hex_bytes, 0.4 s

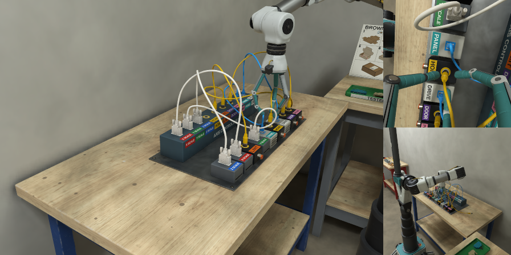R 269 438 1098, 0 100 0, -57 0 82, 33, tips 0 -23 199, 20 11 199, -20 12 200. Base. Camera 532, 0 41 91, 100 0 0

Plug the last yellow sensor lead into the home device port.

7FF7F3801800800800DC280084F8037C27D98018577D17F4800800800
